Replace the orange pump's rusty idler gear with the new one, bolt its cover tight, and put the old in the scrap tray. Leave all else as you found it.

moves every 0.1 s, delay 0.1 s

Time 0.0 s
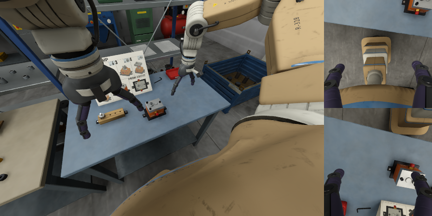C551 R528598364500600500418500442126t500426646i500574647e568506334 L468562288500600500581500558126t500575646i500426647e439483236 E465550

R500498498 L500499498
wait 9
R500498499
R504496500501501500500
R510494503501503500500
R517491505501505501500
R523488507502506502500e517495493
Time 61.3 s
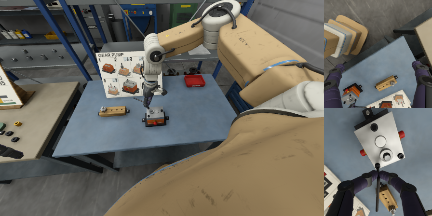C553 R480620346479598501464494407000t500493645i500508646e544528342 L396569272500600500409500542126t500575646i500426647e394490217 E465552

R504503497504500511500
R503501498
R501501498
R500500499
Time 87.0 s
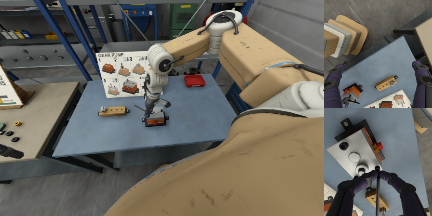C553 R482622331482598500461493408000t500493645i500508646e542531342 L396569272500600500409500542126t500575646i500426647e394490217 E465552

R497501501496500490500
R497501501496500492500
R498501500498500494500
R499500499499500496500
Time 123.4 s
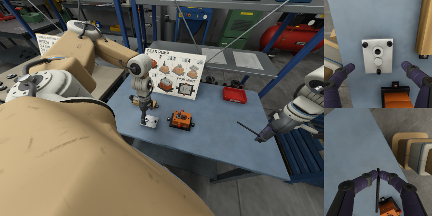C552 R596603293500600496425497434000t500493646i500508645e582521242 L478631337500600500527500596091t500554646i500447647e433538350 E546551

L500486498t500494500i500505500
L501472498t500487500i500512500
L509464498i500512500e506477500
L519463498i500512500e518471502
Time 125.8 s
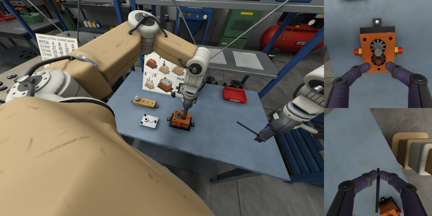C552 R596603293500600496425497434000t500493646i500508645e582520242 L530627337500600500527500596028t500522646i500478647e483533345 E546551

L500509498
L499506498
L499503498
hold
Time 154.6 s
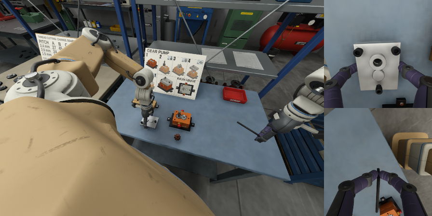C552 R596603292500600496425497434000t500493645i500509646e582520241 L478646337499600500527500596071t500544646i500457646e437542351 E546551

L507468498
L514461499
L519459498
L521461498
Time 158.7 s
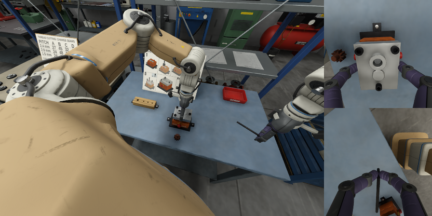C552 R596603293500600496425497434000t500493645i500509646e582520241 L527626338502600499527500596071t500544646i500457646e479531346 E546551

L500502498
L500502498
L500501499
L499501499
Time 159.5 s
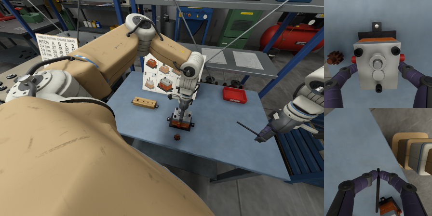C552 R596603293500600496425497434000t500493645i500509646e582520241 L527630338502600499527500596071t500544646i500457646e480534346 E546551

hold
L499500498t500471494i500543488
Lt500489499i500517498
Lt500501500i500499500
Lt500503500i500497500
Lt500504500i500495500
L500499499t500512500i500488500
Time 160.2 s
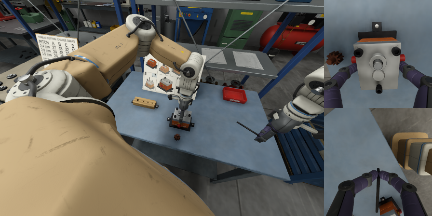C552 R596603293500600496425497434000t500493645i500509646e582520241 L527631338502600499527500596077t500547646i500454646e480534347 E546551

L500498499
Lt500506500i500493500
hold
hold
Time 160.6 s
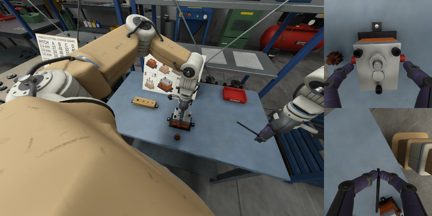C552 R596603293500600496425497434000t500493645i500509646e582520241 L527631338502600499527500596097t500557646i500444646e480534347 E546551

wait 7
L500495498
L500490498
L499485498
L499481498
L500479499
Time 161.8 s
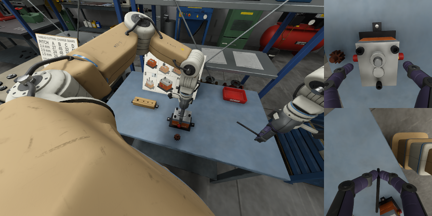C552 R596603293500600496425497434000t500493645i500509646e582520241 L527625338502600499527500596097t500557646i500444646e478531347 E546551

L500479499e500486498
L500484498
L500489498
L500494498
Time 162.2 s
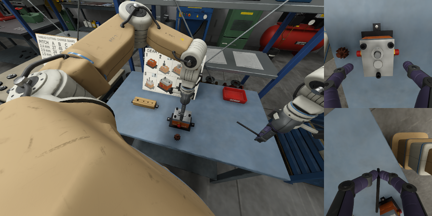C552 R596603293500600496425497434000t500493645i500509646e582520241 L527619338502600499527500596097t500557646i500444646e478526346 E546551

hold
hold
R500500491501511500500 L499490499
R501501484501524499500 L499482498
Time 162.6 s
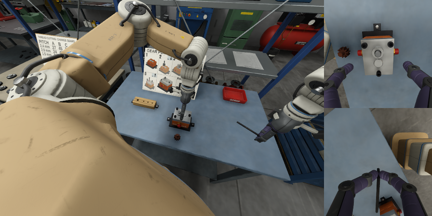C552 R596603292500600496423497436000t500493645i500509646e584519240 L527618338502600499527500596097t500557646i500444646e477525346 E546551

R502501479501533499500 L500475497
R502502475502540499500e528496478 L500471498e499480495
R502502473502544500500e527495476 L499474498e500477493
R501502474502544500500e523498478 L499480498
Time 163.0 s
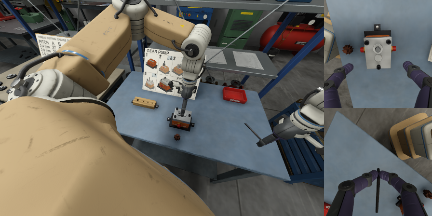C552 R597604284500600499401500485000t500493645i500509646e597518230 L527607338502600499527500596097t500557646i500444646e475516345 E546551

R502502475502544500500e520500479 L500488499
R502502475502544501500e519500478
R501503476502544502500e518504479
R502503476502543502500e516503479
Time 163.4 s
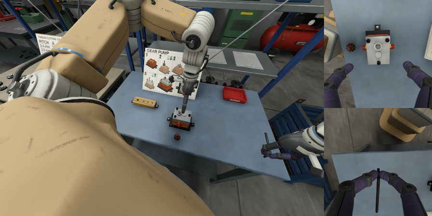C552 R598606273501600503413499550000t500493645i500509646e606518220 L527603338502600499527500596097t500557646i500444646e475514344 E546551

R502502475502544502500e514502479
R502502475501543502500e513504480
R501502479501537502500e511506483
R501501484501529502500e508503486
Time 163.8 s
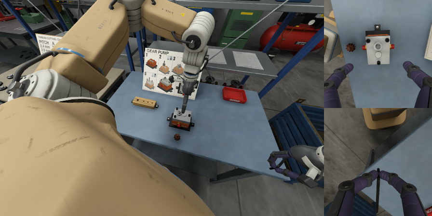C552 R599608263501600505461495592000t500493645i500509646e612519210 L527603338502600499527500596097t500557646i500444646e475515344 E546551

R500500491501516502500e503500493
R499499497500504501500
hold
hold
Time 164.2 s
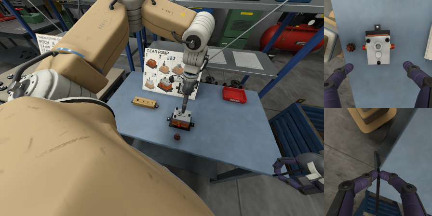C552 R599608261500600506480494598000t500493645i500509646e613519208 L527603338502600499527500596097t500557646i500444646e475515344 E546551

hold
hold
L498499499
R499499500
hold
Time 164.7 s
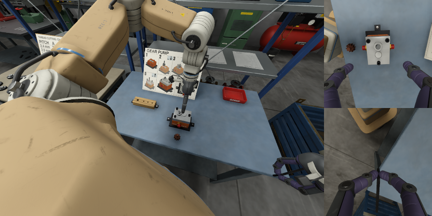C552 R599608261500600506480494598000t500493645i500509646e613519208 L527603338502600499527500596097t500557646i500444646e475515344 E546551

R499498500 L499499499
hold
hold
B500500502
B500500508
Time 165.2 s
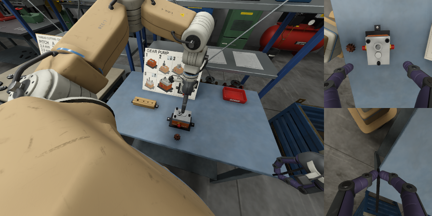C552 R599608261500600506480494598000t500493645i500509646e613519208 L527604338502600499527500596097t500557646i500444646e475515344 E546551

B500500517
R499499499 B500500527
B500500535
B500500544
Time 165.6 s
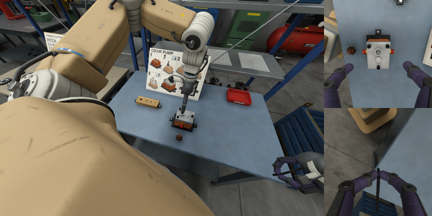C552 R599608261500600506480494598000t500493645i500509646e613519210 L527603338502600499527500596097t500557646i500444646e473515344 E546551

B500500551
B500500559
B500500563
B500500569
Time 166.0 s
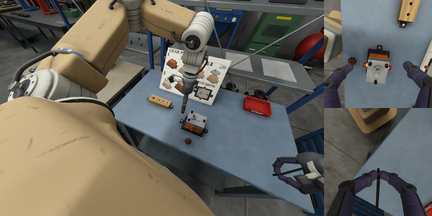C552 R599608261500600506480494598000t500493645i500509646e613519211 L527603338502600499527500596097t500557646i500444646e472515344 E546551

B500499573
B500499577
B500500579
B500500579
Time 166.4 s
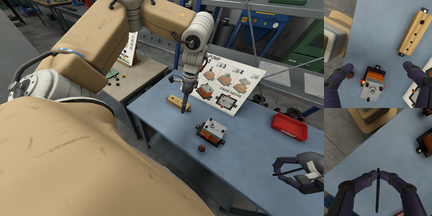C552 R599608261500600506480494598000t500493645i500509646e613519208 L527603338502600499527500596097t500557646i500444646e475515345 E546551

B500500579
B500500578
B500500577
B500500574
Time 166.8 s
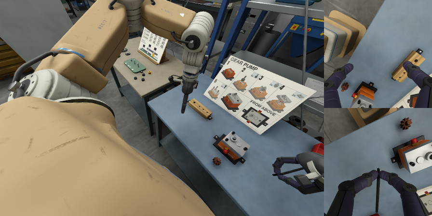C552 R599608261500600506480494598000t500493645i500509646e613519208 L527604338502600499527500596097t500557646i500444646e475515344 E546551

B500500568
B500499564
B500499558
B500500549
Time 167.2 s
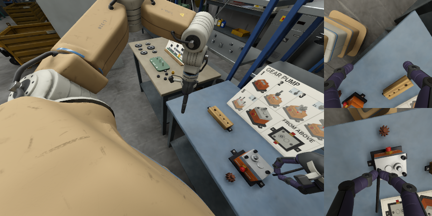C552 R599608261500600506480494598000t500493645i500509646e613519210 L527604338502600499527500596097t500557646i500444646e473515344 E546551

B500500544
B500500534
B500500526
B500500516
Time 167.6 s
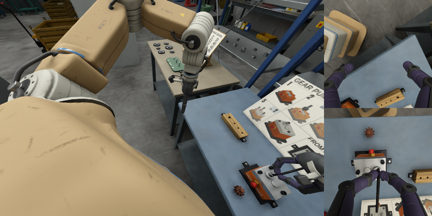C552 R599608261500600506480494598000t500493645i500509646e613519209 L527604338502600499527500596097t500557646i500444646e474515344 E546551

B500500508
hold
hold
hold
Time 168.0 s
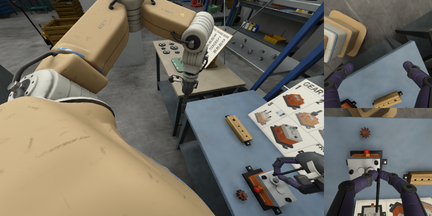C552 R599608261500600506480494598000t500493645i500509646e613519208 L527604338502600499527500596097t500557646i500444646e475515344 E546551

E490500
E469500
E439501
E408501
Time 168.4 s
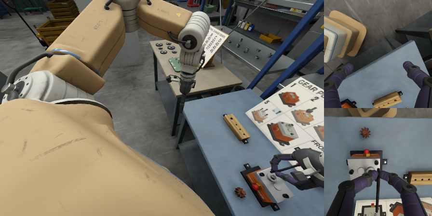C552 R597608268499600506473494596000t500493645i500509646e614519217 L519604340502600499520500598097t500557646i500444646e467515342 E542551

E382501
E360501
E346501
E342501
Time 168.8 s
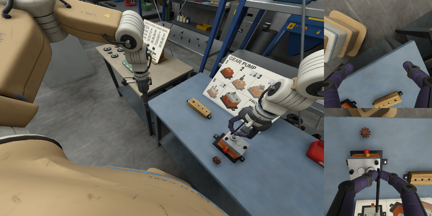C552 R564608312496600505428494570000t500493645i500509646e605519276 L461603335502600500468500595097t500557646i500444646e414514311 E512552

E346501
E360501
E381501
E409501
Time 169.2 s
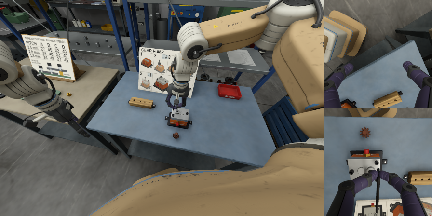C553 R493608334494600501400494505000t500493645i500509646e547518334 L401603283501600501413500550097t500557646i500444646e381514234 E471552

E441501
hold
hold
hold
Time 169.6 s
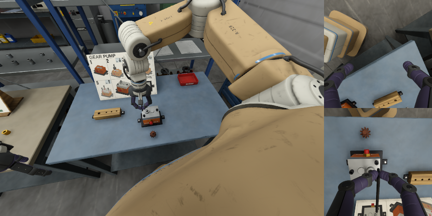C553 R473608331494600500401494485000t500493645i500509646e526518341 L392603262501600502405500532097t500557646i500444646e383514211 E459552

hold
hold
hold
R501500499
R501508500501498498500
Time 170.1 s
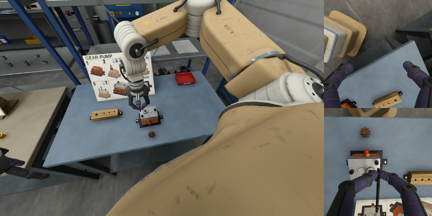C553 R472608331494600500401494484000t500493645i500509646e525519342 L392603262501600502405500531097t500557646i500444646e383514210 E459552

R501515501502497496500
R501511500501498497500
hold
hold
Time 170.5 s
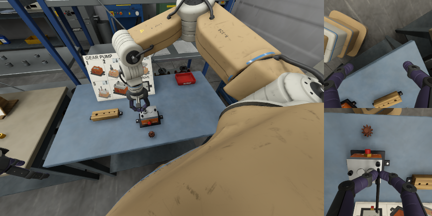C553 R472613331498600501402498481000t500493645i500509646e522521341 L392603262501600502405500531097t500557646i500444646e383514210 E459552

hold
hold
R501499499
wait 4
R501500499
R501502499
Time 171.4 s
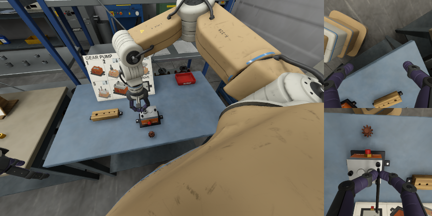C553 R472613331498600501402498481000t500493645i500509646e521521341 L392603262501600502405500531097t500557646i500444646e383514210 E459552

R501504499502499499500
R501505499503499500500
R501504498504500501500
R502504498506500501500
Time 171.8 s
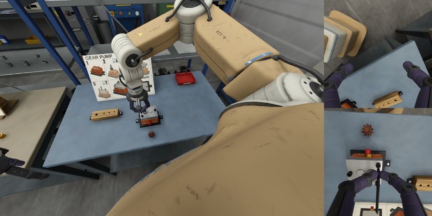C553 R472615331498600504402499481000t500493645i500509646e520522340 L392603262501600502405500531097t500557646i500444646e383514210 E459552

R501504498507500502500
R501504497507500502500
R502504496510500502500
R502504495513500502500
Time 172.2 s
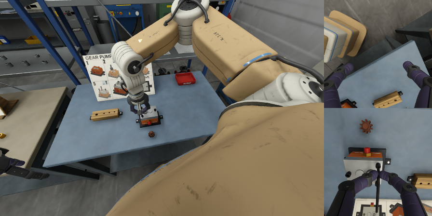C553 R472618331496599515402499481000t500493645i500509646e517523339 L392603262501600502405500531097t500557646i500444646e383514210 E459552

R501502495511500502500
R501502497
hold
R502500499
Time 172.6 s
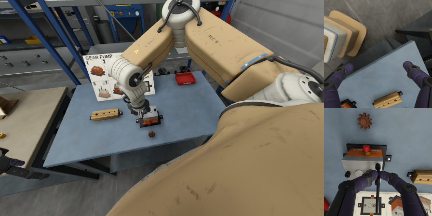C553 R472619330494596527402499480000t500493645i500509646e513524337 L392603262501600502405500531097t500557646i500444646e383514211 E459552

R502500498
R501500498499500500500
R501499499497500499500
R501499500495500499500
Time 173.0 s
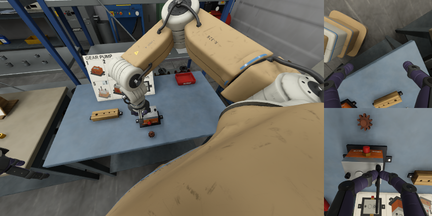C553 R472620329494597525402499480000t500493645i500509646e513524337 L392603262501600502405500531097t500557646i500444646e383514210 E459552

R501499501492500499500
R501499502490500499500
R500500504490500498500
R500501504490500498500
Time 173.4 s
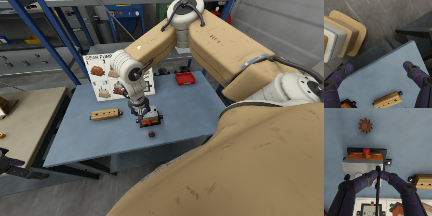C553 R472620330496599513402499481000t500493645i500509646e518525340 L392603262501600502405500531097t500557646i500444646e383514210 E459552

R500501503492500499500
R501501502494500499500
R501500500496500500500
hold
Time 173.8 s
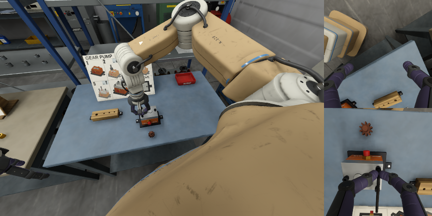C553 R472620331499600502402499481000t500493645i500509646e520526341 L392603262501600502405500531097t500557646i500444646e383514210 E459552

R501499499500500500500
hold
Rt500525484i500467479
Rt500513494i500483492
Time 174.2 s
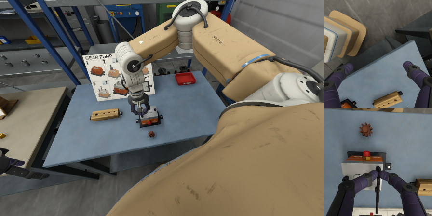C553 R472620331499600501402499481000t500493645i500509646e520526341 L392603262501600502405500531097t500557646i500444646e383514210 E459552

Rt500499500i500500501
Rt500497500i500502500
Rt500496500i500504500
Rt500494500i500505500
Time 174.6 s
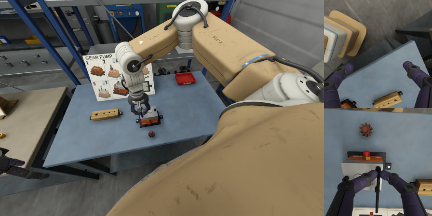C553 R472620331498600501402499481004t500490646i500511646e520526341 L392603262501600502405500531097t500557646i500444646e383514210 E459552

Rt500493500i500506500
Rt500496500i500503500
Ri500501500
hold
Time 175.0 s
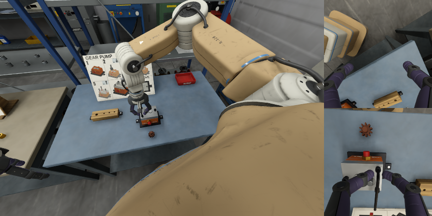C553 R472620331499600501402499481015t500484646i500516646e520526341 L392603262501600502405500531097t500557646i500444646e383514210 E459552

hold
R502497495
R503493487499500499500e495493496
R502493482e493493495
R500496481e491499495
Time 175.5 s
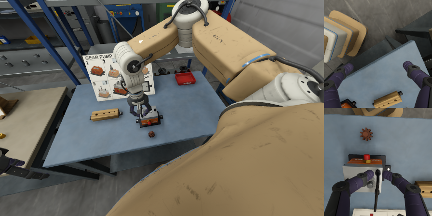C553 R472619325499600500402499481015t500484646i500516646e519524340 L392603262501600502405500531097t500557646i500444646e383514210 E459552

R495498484
R488499488
R482499497
R477498509
